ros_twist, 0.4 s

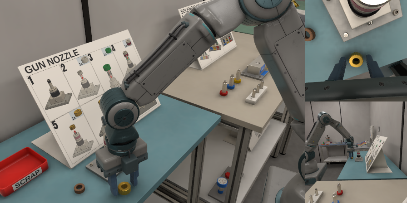R 487 172 20, 0 1 -100, -48 -88 -1, 45. Camera 206 574 547, 39 -77 -51, -89 -45 0

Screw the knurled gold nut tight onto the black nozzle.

twist: {linear: {x: 0.000, y: 0.000, z: -0.005}, angular: {x: 0.00, y: 0.00, z: 0.00}}
gripper: {position: 0.045}
